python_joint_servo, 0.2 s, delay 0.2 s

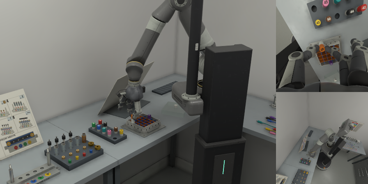R joints -86 23 -10 132 -7 27 58, 166 383 121, 7 1 -100, 98 21 7, 15, tips 0 -20 175, 30 99 175, 0 18 177, -30 108 171. Torso joints 857. Camera -1583 871 976, 89 -26 -37, -28 -96 1
arm.servo_j([-1.503, 0.398, -0.172, 2.306, -0.121, 0.480, 1.015])
arm.gripper.move(0.015)
arm.move_thumb(0.000, -0.020, 0.175)
arm.move_index(0.030, 0.099, 0.175)
arm.move_middle(0.000, 0.018, 0.177)
arm.move_ring(-0.030, 0.108, 0.171)
torso.move(0.857)

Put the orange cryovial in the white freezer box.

arm.servo_j([-1.321, 0.330, -0.106, 2.455, -0.163, 0.359, 0.721])
arm.gripper.move(0.000)
arm.move_thumb(0.000, -0.014, 0.173)
arm.move_middle(0.000, 0.008, 0.174)
arm.move_ring(-0.030, 0.109, 0.170)
